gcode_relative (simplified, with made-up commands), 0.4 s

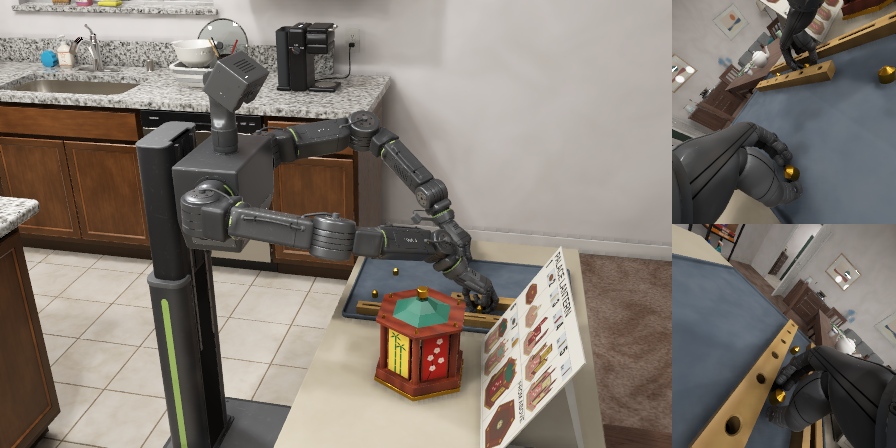R 704 -32 20, 10 0 -99, 99 -1 10, 27, tips 12 19 105, 19 59 105, 5 59 105, -8 34 55, -18 33 50. L 624 186 21, 0 0 -100, -86 50 0, 27, tips 13 -19 105, 20 -59 106, 5 -60 105, -8 -34 56, -18 -33 50. Base. Camera 726 -1592 979, -22 88 -43, 97 23 -2

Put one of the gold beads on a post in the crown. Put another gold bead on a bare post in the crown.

T1 G91 G1 X0.0 Y0.0 Z0.0 A0.0 B0.0 C0.0 S9.7
T1 M100 (thumb) -0.1 7.3 -0.1
T1 M100 (index) 0.0 -11.2 0.0
T1 M100 (middle) 0.0 -11.1 -0.2
T2 G91 G1 X0.0 Y0.0 Z0.0 A0.0 B0.0 C0.0 S8.2
T2 M100 (thumb) 0.2 -11.4 0.0
T2 M100 (index) 0.0 7.0 0.0
T2 M100 (middle) 0.0 11.4 0.0
